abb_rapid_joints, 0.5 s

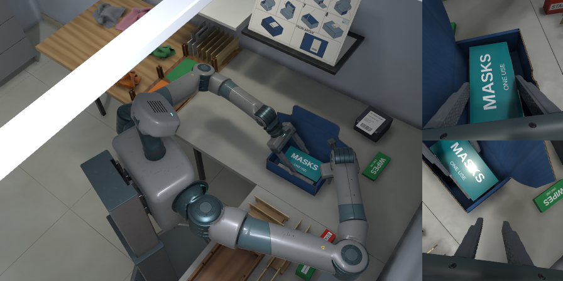R joints 85 59 -84 112 83 -78 -8, 610 -302 154, 22 16 -96, 86 -50 12, 40. L joints 72 22 -88 104 61 -51 12, 605 -116 67, 24 -60 -77, -95 -30 -7, 93. Torso joints 693. Base. Camera -160 -777 1598, 28 52 -81, 81 -57 -8
T_ROB_R: MoveAbsJ [85.0,58.8,-83.6,111.8,83.4,-77.9,-7.5], vmax, fine, tool0;
T_ROB_R: g_MoveTo 39.6;
T_ROB_L: MoveAbsJ [71.6,21.7,-87.8,103.7,60.8,-50.7,11.7], vmax, fine, tool0;
T_ROB_L: g_MoveTo 92.6;
Set_torso [692.8];
Set_base [0.0,0.0,0.0];

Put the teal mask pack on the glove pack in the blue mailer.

T_ROB_L: MoveAbsJ [69.3,21.5,-88.5,102.0,59.0,-48.9,10.6], vmax, fine, tool0;
T_ROB_L: g_MoveTo 107.6;
Set_base [0.0,-0.1,0.0];
